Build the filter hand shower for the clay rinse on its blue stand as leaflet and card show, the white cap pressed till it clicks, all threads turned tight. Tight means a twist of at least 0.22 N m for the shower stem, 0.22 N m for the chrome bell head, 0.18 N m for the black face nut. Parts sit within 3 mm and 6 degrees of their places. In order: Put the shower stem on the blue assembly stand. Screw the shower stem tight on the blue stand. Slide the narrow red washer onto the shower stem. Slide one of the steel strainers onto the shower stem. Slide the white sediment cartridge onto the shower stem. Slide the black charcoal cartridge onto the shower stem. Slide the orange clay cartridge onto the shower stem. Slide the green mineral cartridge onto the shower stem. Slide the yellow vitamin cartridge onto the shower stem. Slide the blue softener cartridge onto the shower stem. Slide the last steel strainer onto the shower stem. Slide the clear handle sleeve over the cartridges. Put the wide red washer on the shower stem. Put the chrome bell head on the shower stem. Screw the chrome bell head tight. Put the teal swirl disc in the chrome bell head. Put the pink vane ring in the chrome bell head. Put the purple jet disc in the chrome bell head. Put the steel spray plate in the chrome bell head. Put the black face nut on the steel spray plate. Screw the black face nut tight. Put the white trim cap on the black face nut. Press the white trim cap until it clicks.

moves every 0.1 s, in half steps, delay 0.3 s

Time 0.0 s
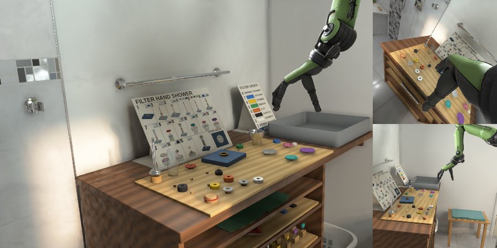C512 R577541487500600500412500548096t515488623i521606624m504606625r487607622e630432502

hold
Rm500498500
Ri498500500m500481499r500489501
Ri496500500m500456485r500458494
Ri495500500m502444462r502436467
Rm502457456r503447447
Ri498500500m502481467r502475456
Rm501495486r501496477
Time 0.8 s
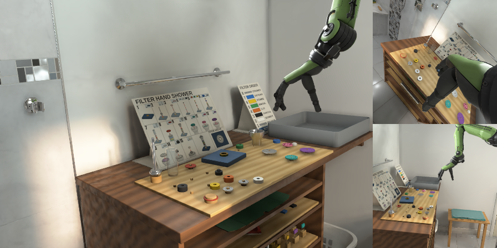C512 R577541487500600500412500548087t515488623i518605624m504574618r487579621e630432502

Rm500498493r500499493
Rt500501500i499499500m500500495r500500495
R496494509503502504500t500509501i499491501
R488484525505504507500t500512501i500489501
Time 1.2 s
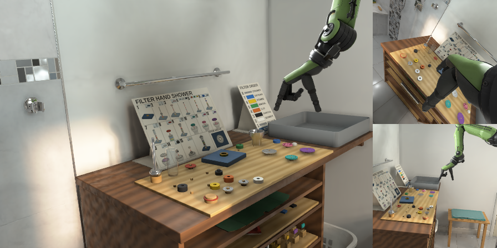C512 R577541487500600500412500548072t515488623i516605624m506544578r490540571e630432502

R479470552511510514500t500515501i500485501
R476458577514518520500t500513500i500487500
R475448597519526525500t500506500i500498500
R480444604519530525500t500515500i501486500m500500499r500501498
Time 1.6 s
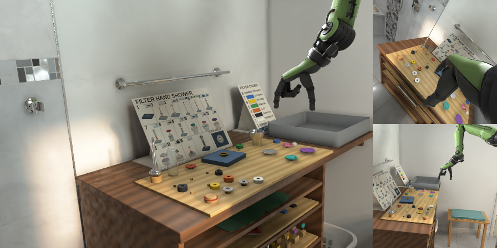C512 R575539491497600503413496549057t515497624i515595625m506544574r490540567e632431502

R488442606518532527500t500505500i500496500m500499500r500500499
R495440605518532527500t501515499i501485499m500500499r500500499
R504438605518534527500t500498500i500502500m500500501r500500501
R513436605515536528500
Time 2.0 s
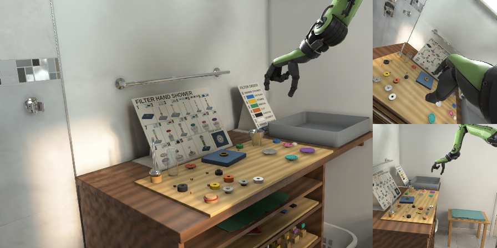C512 R570530509483597515424477561043t515508624i515587625m506544574r490540566e643433503

R521438602515538528500i499506500
R528440598514538527500
R535442593512538526500
R543446590511538528500
